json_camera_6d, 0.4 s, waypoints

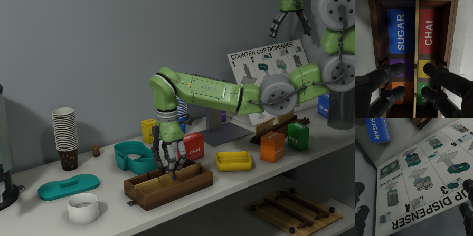R 461 -347 1994, 4 94 35, -99 8 -11, 126, tips 18 -74 147, 18 74 147, -18 74 147, -18 -74 147. L -24 140 1438, 3 93 37, 57 28 -77, 22, tips 18 20 146, 18 -19 146, -18 -18 146, -18 19 146. Base. Camera 718, -4 -94 -35
{"right": {"position": [0.461, -0.347, 1.994], "rotation": [0.132, 0.344, -0.930, -0.990, 0.085, -0.109], "gripper": 0.126, "thumb": [0.018, -0.074, 0.147], "index": [0.018, 0.074, 0.147], "middle": [-0.018, 0.074, 0.147], "ring": [-0.018, -0.074, 0.147]}, "left": {"position": [-0.024, 0.140, 1.438], "rotation": [0.820, -0.237, 0.521, 0.571, 0.285, -0.770], "gripper": 0.022, "thumb": [0.018, 0.020, 0.146], "index": [0.018, -0.019, 0.146], "middle": [-0.018, -0.018, 0.146], "ring": [-0.018, 0.019, 0.146]}, "base": [0.000, 0.000, 0.000]}

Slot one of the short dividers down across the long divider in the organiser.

{"right": {"position": [0.462, -0.347, 1.995], "rotation": [0.132, 0.343, -0.930, -0.990, 0.083, -0.110], "gripper": 0.126, "thumb": [0.018, -0.074, 0.147], "index": [0.018, 0.074, 0.147], "middle": [-0.018, 0.074, 0.147], "ring": [-0.018, -0.074, 0.147]}, "left": {"position": [0.080, 0.071, 1.537], "rotation": [0.787, -0.249, 0.565, 0.616, 0.263, -0.742], "gripper": 0.032, "thumb": [0.018, 0.024, 0.146], "index": [0.018, -0.024, 0.146], "middle": [-0.018, -0.023, 0.146], "ring": [-0.018, 0.024, 0.146]}, "base": [0.000, 0.000, 0.000]}
